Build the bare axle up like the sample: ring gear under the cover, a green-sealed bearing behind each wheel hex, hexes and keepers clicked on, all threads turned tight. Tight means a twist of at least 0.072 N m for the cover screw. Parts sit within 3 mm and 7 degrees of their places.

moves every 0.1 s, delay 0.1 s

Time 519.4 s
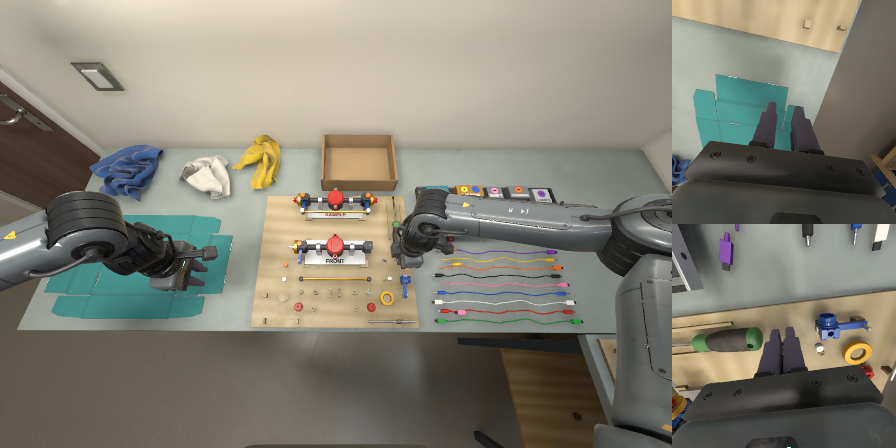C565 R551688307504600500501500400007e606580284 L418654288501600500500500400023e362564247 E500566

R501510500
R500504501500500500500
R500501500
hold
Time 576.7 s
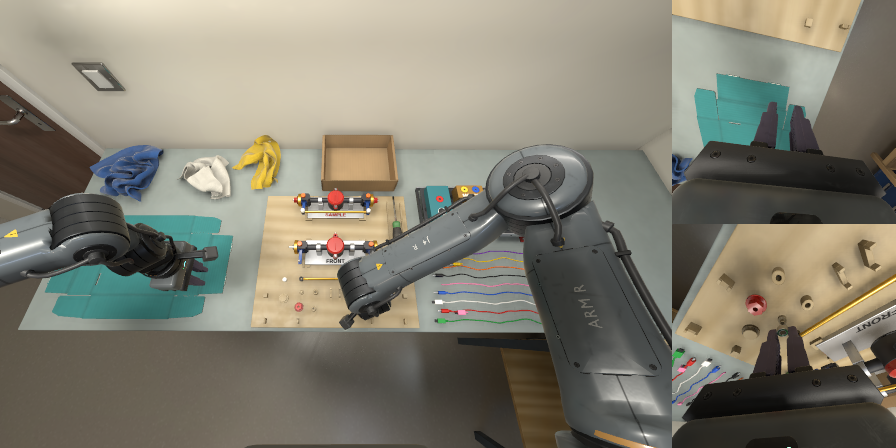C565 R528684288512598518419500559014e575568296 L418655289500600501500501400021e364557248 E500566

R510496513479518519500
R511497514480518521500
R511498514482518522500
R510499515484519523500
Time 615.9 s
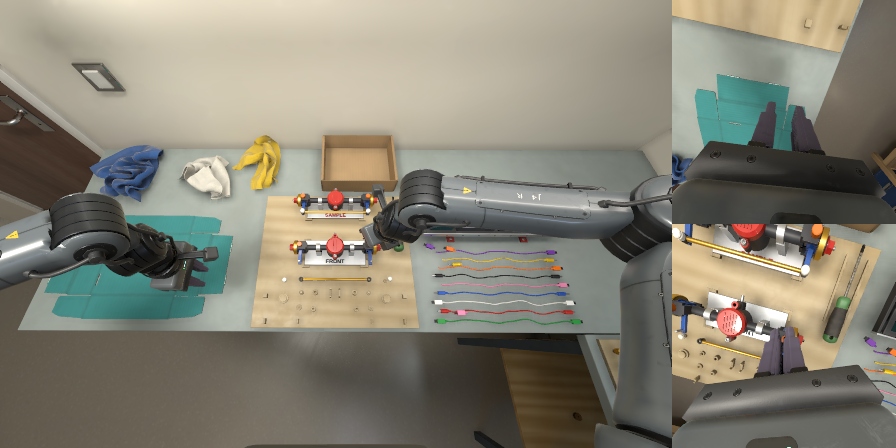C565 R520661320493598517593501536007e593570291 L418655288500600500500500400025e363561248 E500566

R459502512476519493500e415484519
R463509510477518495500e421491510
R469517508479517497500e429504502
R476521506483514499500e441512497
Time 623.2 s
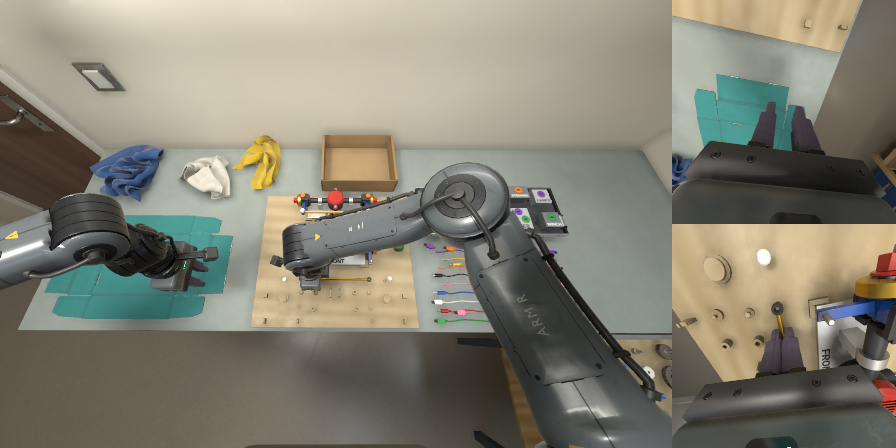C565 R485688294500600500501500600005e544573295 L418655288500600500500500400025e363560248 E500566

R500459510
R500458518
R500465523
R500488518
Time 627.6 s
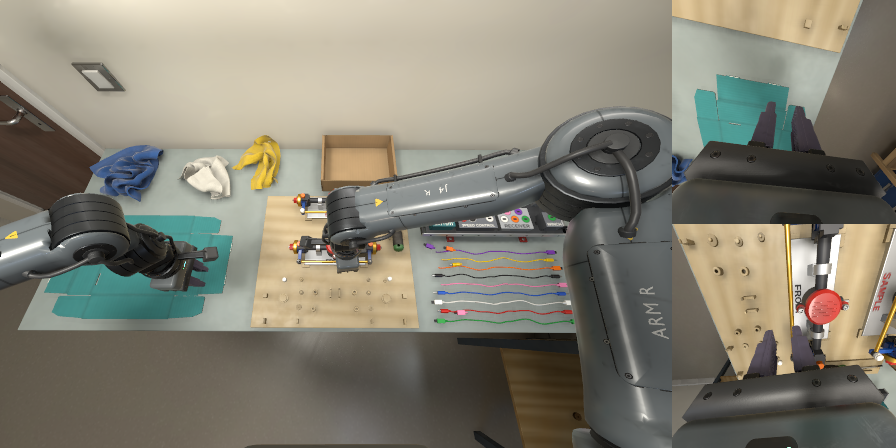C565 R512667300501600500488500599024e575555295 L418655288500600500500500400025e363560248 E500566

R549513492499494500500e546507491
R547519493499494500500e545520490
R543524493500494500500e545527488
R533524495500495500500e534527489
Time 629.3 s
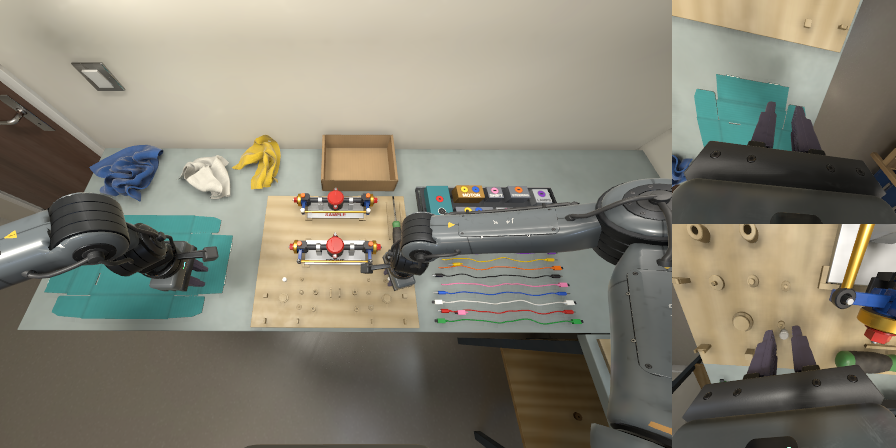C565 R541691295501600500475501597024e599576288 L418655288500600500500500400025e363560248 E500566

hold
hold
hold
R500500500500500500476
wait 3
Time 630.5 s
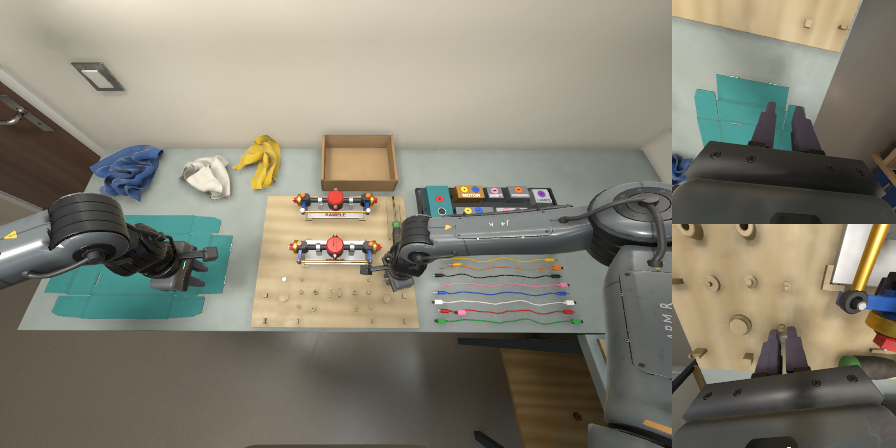C565 R541691295500600500475501597012e599577288 L418655288500600500500500400025e363560248 E500566

R500489500
R497480502500502500500
R492472505500506500500
R486467509500509500500
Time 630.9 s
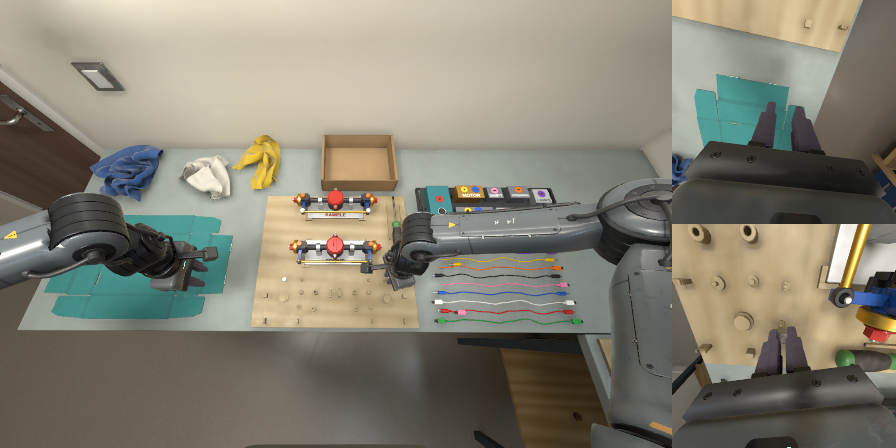C565 R541687295500600500476500597012e600574288 L418655288500600500500500400025e363560248 E500566

R481464511500510500500
R476467514500511500500e483480507
R473472516500511500500
R477485513500509499500
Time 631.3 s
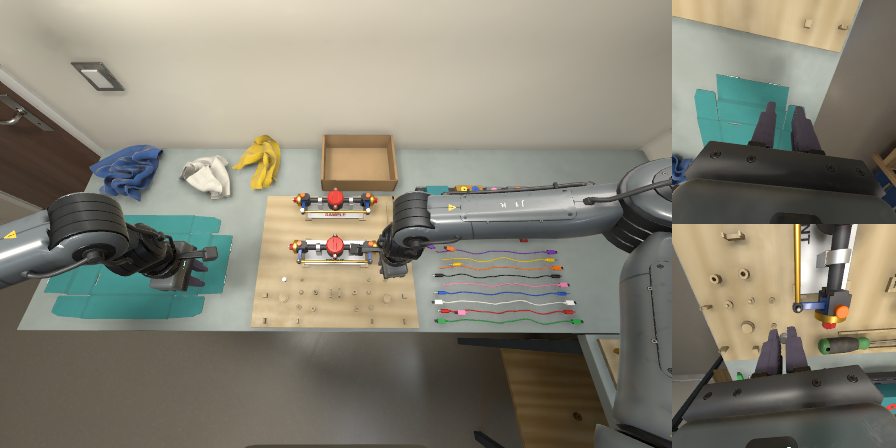C565 R531669301500600500493500600012e593563291 L418654288500600500500500400025e363560247 E500566

R485502509500505500500
R493510504
R498506501500501500500
hold
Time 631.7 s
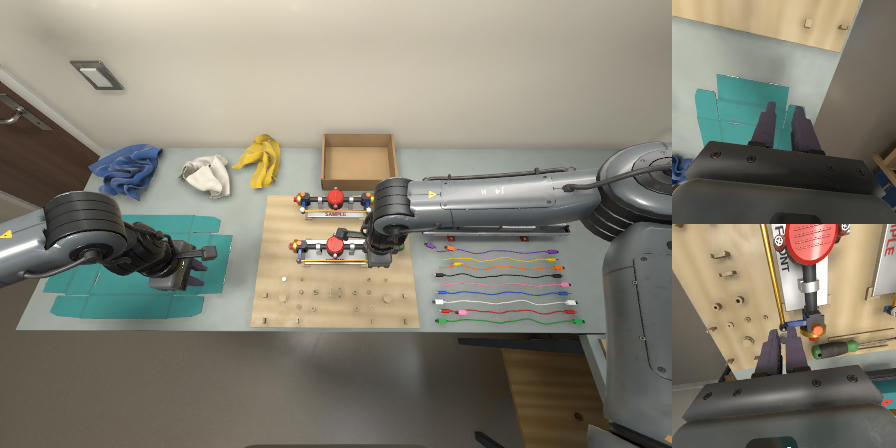C565 R525669304500600500500500600012e588564293 L418653288500600500500500400025e363560247 E500566

hold
hold
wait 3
R499503500
R499506500500500501500
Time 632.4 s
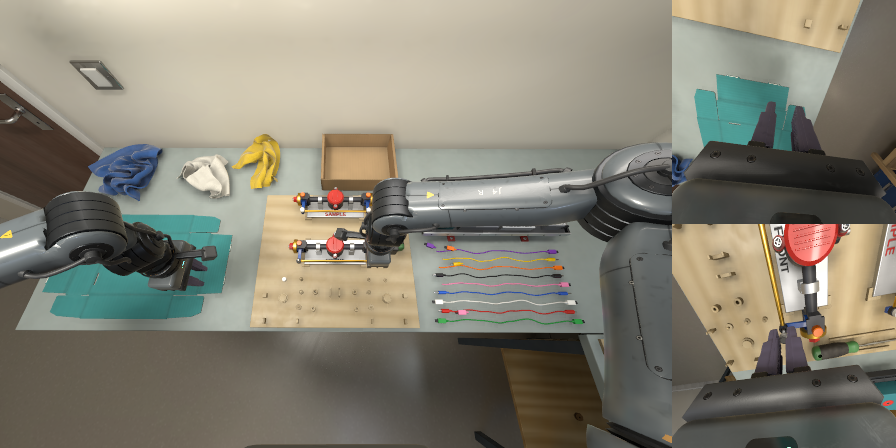C565 R525669304500600500501500600012e588564293 L418653288500600500500500400025e363560247 E500566

R499507499
R500507499
R500506500
R500506500
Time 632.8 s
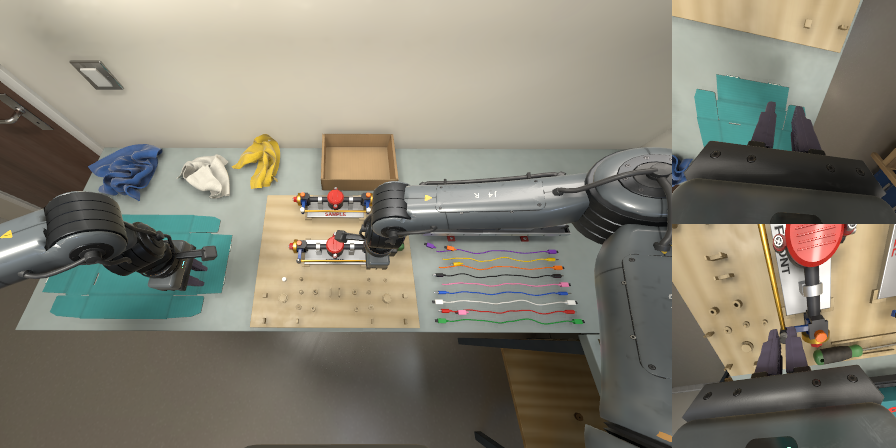C565 R525672304500600500501500600012e588567293 L418653288500600500500500400025e363560247 E500566

R500504500
hold
hold
R501506500
R501510500
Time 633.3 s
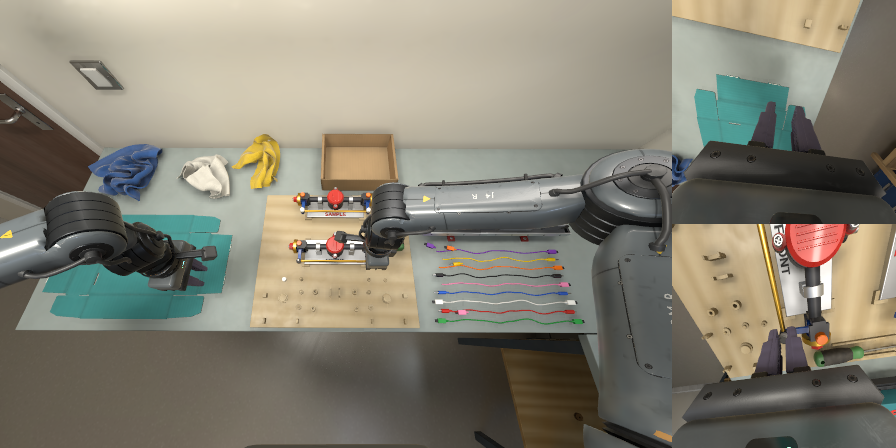C565 R525673304500600500501500600012e588567293 L418654288500600500500500400025e363560247 E500566

R501512500
R502514500
R502510500
R502505500
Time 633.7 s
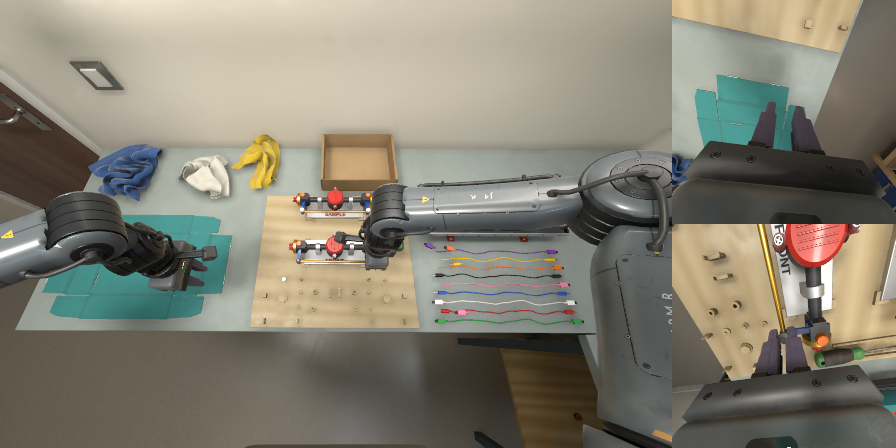C565 R525674304499600500500500600012e588568293 L418654288500600500500500400025e363560247 E500566

R502500500
R502496500
R501496500
hold
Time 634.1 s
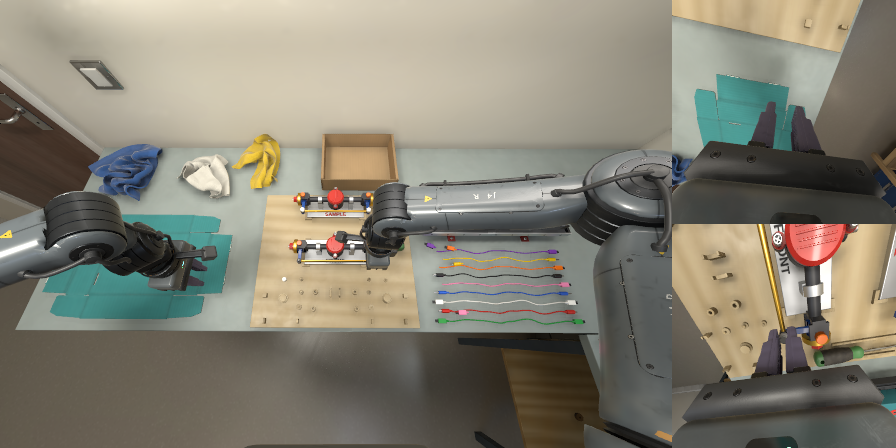C565 R525673304499600500500500600012e589567293 L418653288500600500500500400025e363560247 E500566

hold
R500500500
R500502500
hold
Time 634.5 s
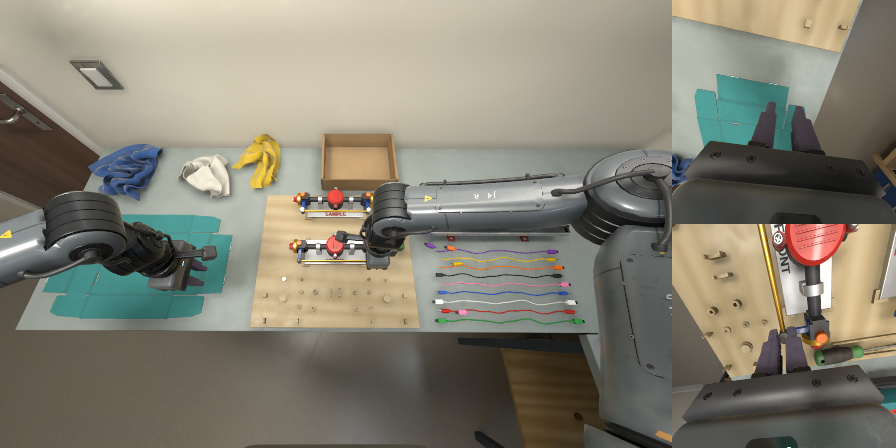C565 R525673304500600500500500600012e588567293 L418653288500600500500500400025e363560247 E500566

hold
R501501500500500500510
R501501500500500500509
hold
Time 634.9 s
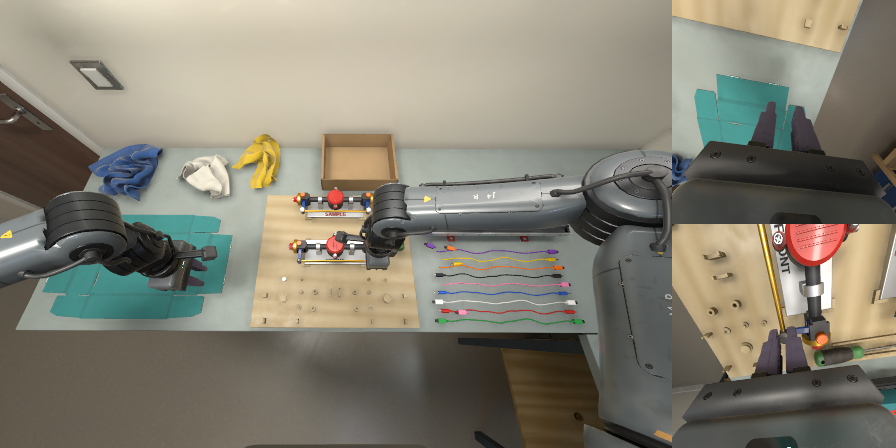C565 R525673304499600500500500600012e589567293 L418653288500600500500500400025e363560247 E500566

R500500500
R500498500 L502500500
R501490500 L512500502
R505481499 L524501503
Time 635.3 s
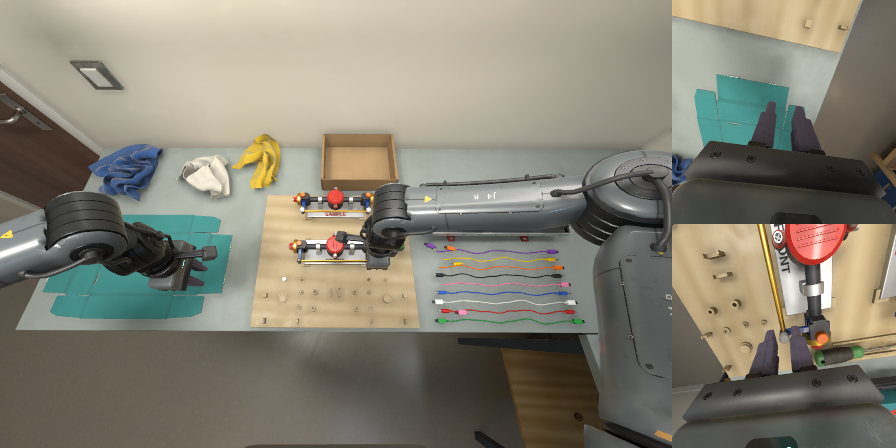C565 R526672304500600500501500600021e589566292 L419653288500600500500500400025e364559250 E500566

R518476496 L535506505
R531476491 L541513505
R541478488 L543518505
R545481487e542484475 L541520505e535504539
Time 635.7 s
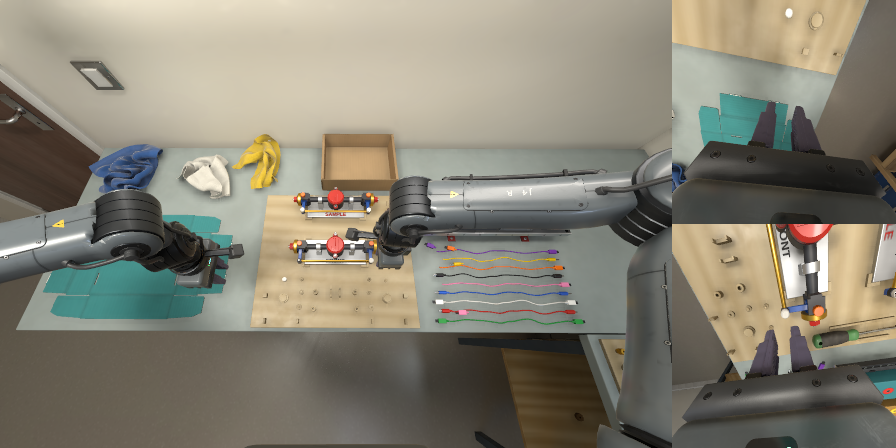C565 R535662301499600500500500600021e603560286 L435657290500600500499500400025e375559266 E500566

R547484487 L539523505
R547486487 L538525504
R547488486 L537526504
R547490486 L534527504500500500500
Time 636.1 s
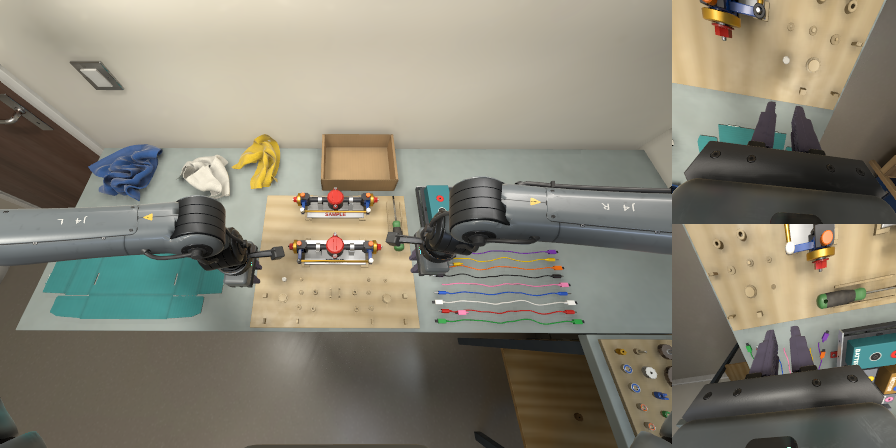C565 R556655295499600500500500600021e622556271 L452668293500600500500500400025e391565281 E500566

R548493486 L525524503
R547496487 L517519502
R538501489 L508510501
R528504492
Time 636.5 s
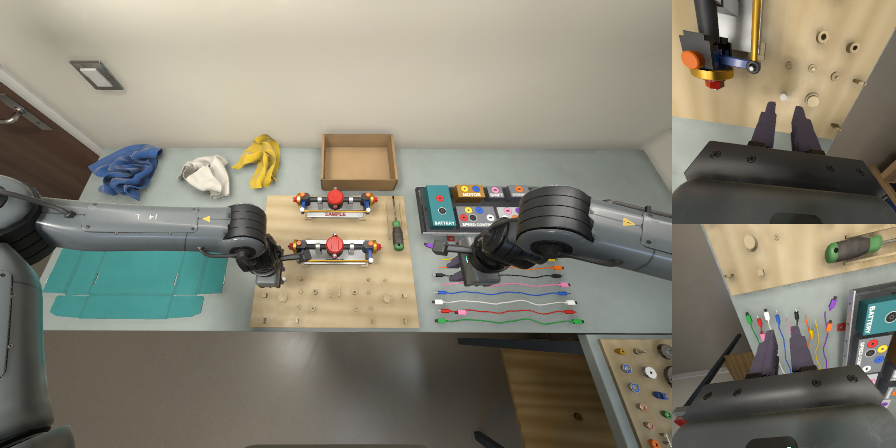C565 R575652290499600500500500600021e635558255 L462677294500600500500500400025e399570286 E500566

R514504496e507501487
hold
hold
hold
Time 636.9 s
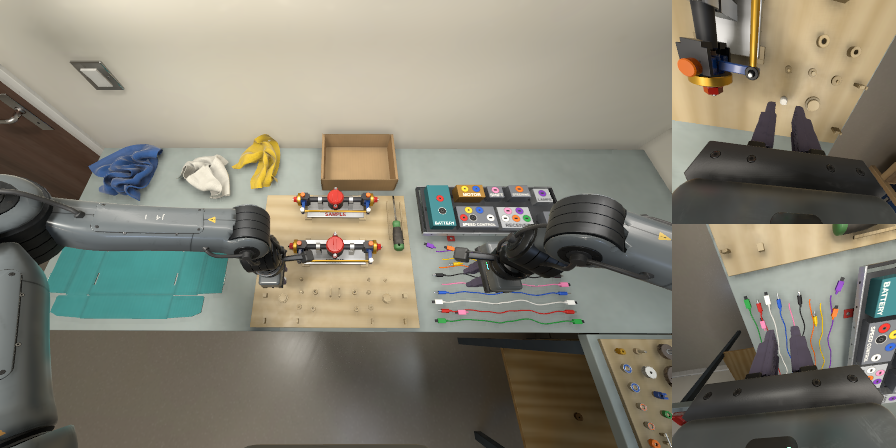C565 R583654288499600500500500600021e639560248 L462678294500600500500500400025e400571287 E500566

hold
R500500500
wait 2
L500514500
L500526501
L500526500
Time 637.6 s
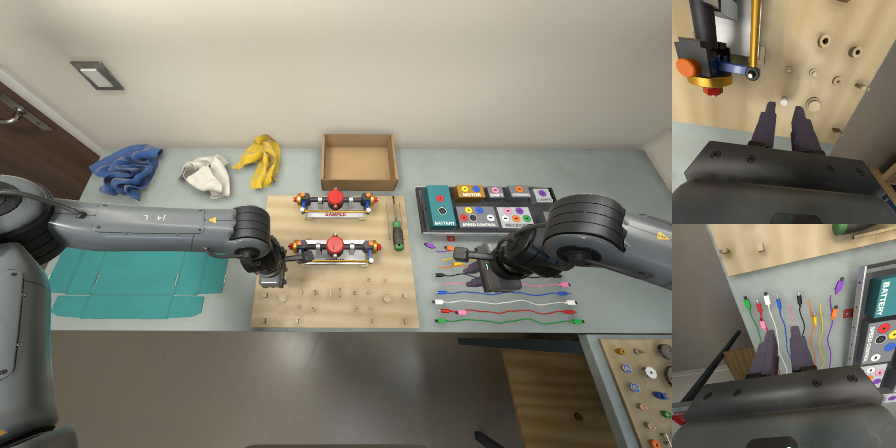C565 R582654288500600500500500600021e639560248 L462680294500600500500500400025e400572287 E500566

L499520500
L500511500e502505501
Le502500501
L500500500
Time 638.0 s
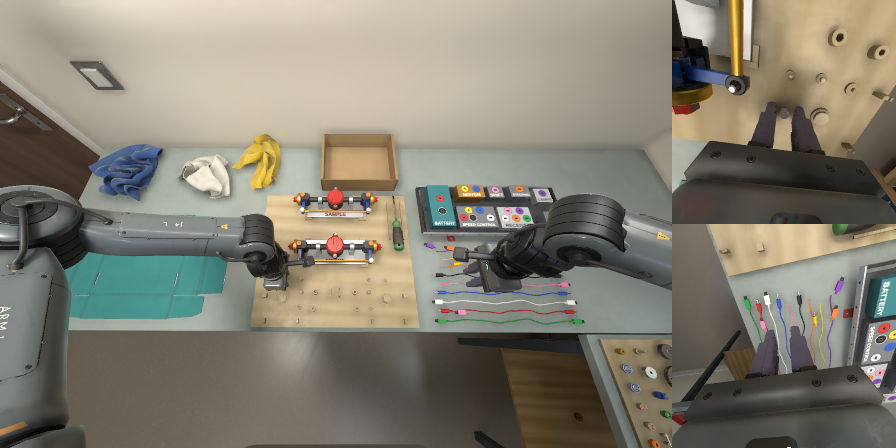C565 R583654288500600500500500600021e639560248 L462689294500600500500500400025e402578287 E500566

hold
L499500500500500500475
L500500500
hold
hold
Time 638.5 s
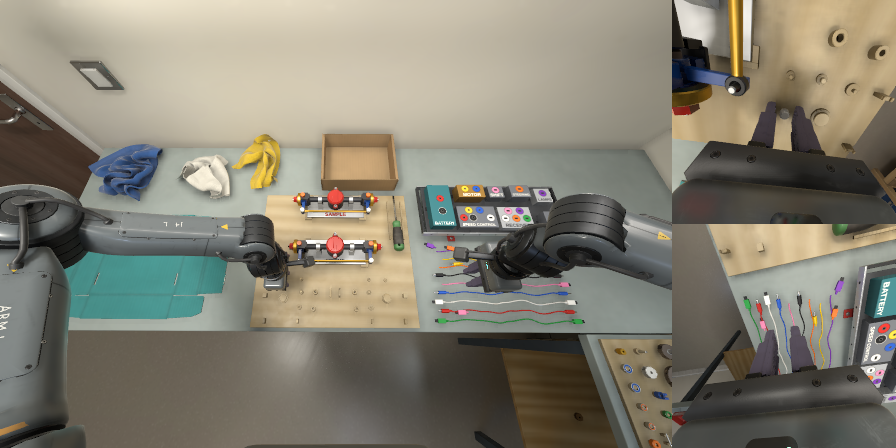C565 R583654288500600500501500600021e639560248 L462689294500600500500500400025e402577287 E500566

hold
hold
L500499500
L500493500
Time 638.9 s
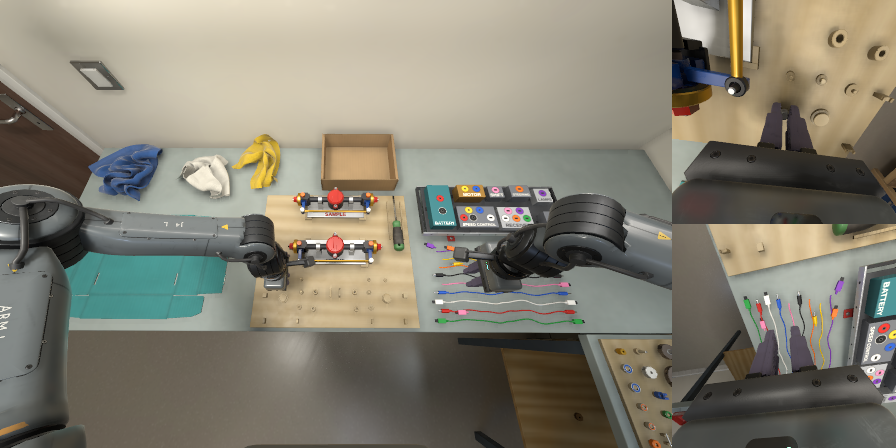C565 R583654288500600500501500600021e639560248 L462689294500600500500500400012e402577287 E500566

L500485501
L503477503
L508472506
L513467511
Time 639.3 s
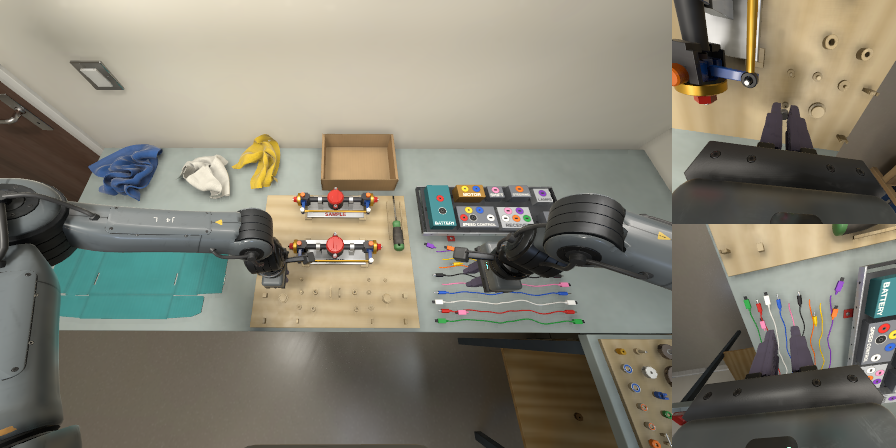C565 R582654288500600500501500600021e639560248 L464680295500600500500500400012e402572288 E500566

L517466515
L521470518e517481507
L522479518e521484508
L515494512
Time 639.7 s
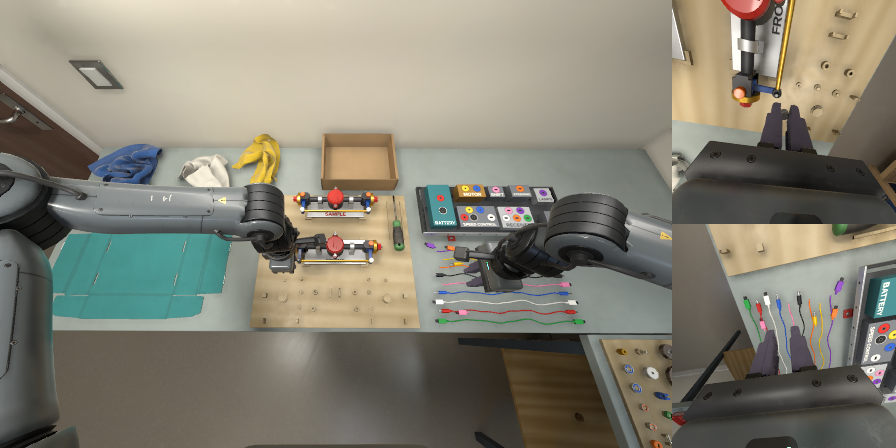C565 R582653288500600500501500600021e639559248 L471667302500600500500500400012e406564290 E500566

L507508507
L502510501
L501503500
hold
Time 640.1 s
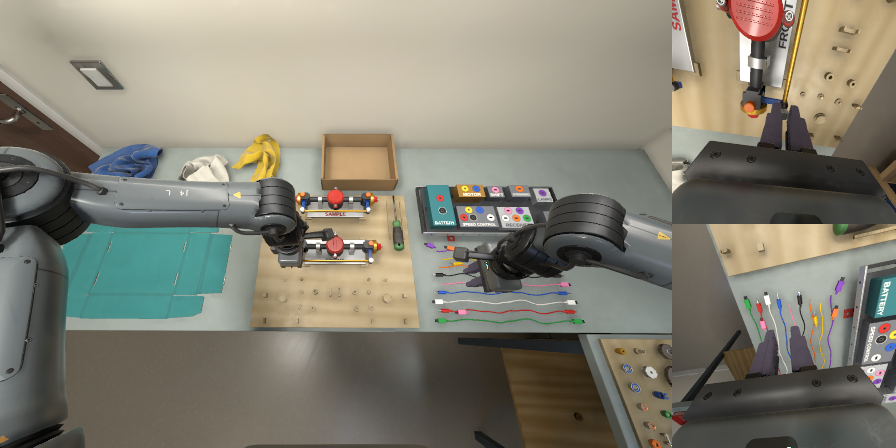C565 R583654288500600500501500600021e639560248 L475669304500600500500500400012e411565291 E500566

hold
hold
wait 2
L500504500
L500509500499500499500
